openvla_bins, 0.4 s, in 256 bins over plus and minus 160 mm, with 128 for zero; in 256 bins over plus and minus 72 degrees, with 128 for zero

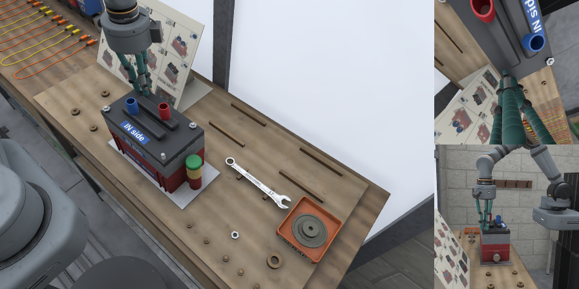R -196 -151 748, -2 58 81, -48 71 -52, 16. Base. Camera 1560, 2 -59 -81

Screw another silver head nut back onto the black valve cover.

128 128 128 126 180 200 24 128 128 128
